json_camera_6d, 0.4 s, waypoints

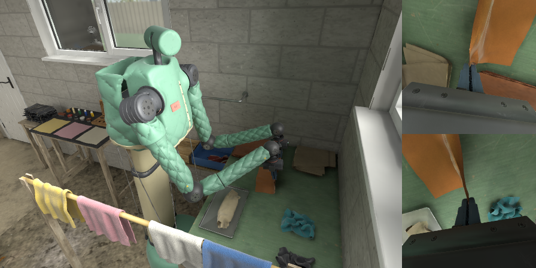R 444 261 1482, 23 87 44, 89 0 -46, 3. L 533 147 1654, 24 86 45, -89 0 46, 3. Base. Camera 1974, -6 -85 -53
{"right": {"position": [0.444, 0.261, 1.482], "rotation": [0.400, -0.500, 0.768, 0.887, 0.001, -0.462], "gripper": 0.003}, "left": {"position": [0.533, 0.147, 1.654], "rotation": [-0.398, 0.511, -0.762, -0.886, 0.000, 0.463], "gripper": 0.003}, "base": [0.000, 0.000, 0.000]}

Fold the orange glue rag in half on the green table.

{"right": {"position": [0.484, 0.272, 1.462], "rotation": [0.400, -0.502, 0.767, 0.885, -0.005, -0.465], "gripper": 0.004}, "left": {"position": [0.574, 0.157, 1.635], "rotation": [-0.398, 0.511, -0.762, -0.885, 0.007, 0.466], "gripper": 0.004}, "base": [0.000, 0.000, 0.000]}
